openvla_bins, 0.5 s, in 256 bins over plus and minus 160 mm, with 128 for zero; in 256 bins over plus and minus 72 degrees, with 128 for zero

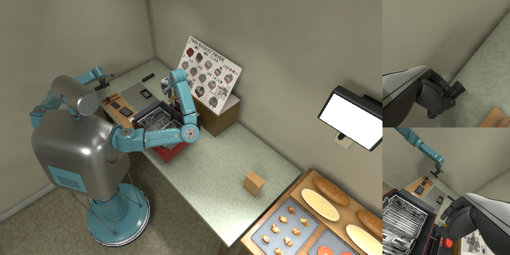R -132 -186 1433, 1 62 78, -56 -65 52, 18, tips 16 30 125, 22 63 125, 4 63 125. L -643 -309 1874, 1 62 78, 51 67 -54, 15, tips 15 -32 124, 21 -63 125, 4 -63 125. Base. Camera 2139, -1 -62 -78

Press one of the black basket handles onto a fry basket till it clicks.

128 128 128 128 128 128 47 128 128 128 128 128 128 128 128 128 165 79 64 128 128 128 0 128 124 126 127 131 126 128 130 127 128 128 128
